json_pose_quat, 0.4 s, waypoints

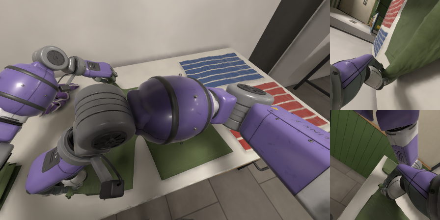R 213 199 959, -4 13 -99, -31 94 13, 1, tips 18 44 122, 19 61 126, 4 59 125, -12 54 121. L 632 256 898, 46 10 -88, -30 95 -5, 0, tips 18 -46 121, 22 -60 126, 4 -59 125, -13 -54 122. Base. Head 0 52. Camera 170 0 1279, 62 0 -79, 0 -100 0
{"right": {"position": [0.213, 0.199, 0.959], "rotation": [0.011, 0.156, -0.985, -0.067], "gripper": 0.001, "thumb": [0.018, 0.044, 0.122], "index": [0.019, 0.061, 0.126], "middle": [0.004, 0.059, 0.125], "ring": [-0.012, 0.054, 0.121]}, "left": {"position": [0.632, 0.256, 0.898], "rotation": [0.242, -0.154, 0.958, 0.014], "gripper": 0.000, "thumb": [0.018, -0.046, 0.121], "index": [0.022, -0.060, 0.126], "middle": [0.004, -0.059, 0.125], "ring": [-0.013, -0.054, 0.122]}, "base": [0.000, 0.000, 0.000], "head": [0.000, 0.907]}

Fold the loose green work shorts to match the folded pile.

{"right": {"position": [0.231, 0.147, 0.988], "rotation": [0.014, 0.156, -0.984, -0.088], "gripper": 0.000, "thumb": [0.020, 0.076, 0.102], "index": [0.020, 0.035, 0.114], "middle": [0.005, 0.047, 0.119], "ring": [-0.012, 0.053, 0.121]}, "left": {"position": [0.642, 0.229, 0.916], "rotation": [0.243, -0.154, 0.958, 0.013], "thumb": [0.021, -0.078, 0.102], "index": [0.019, -0.033, 0.113], "middle": [0.005, -0.046, 0.119], "ring": [-0.013, -0.052, 0.122]}, "head": [0.000, 0.909]}
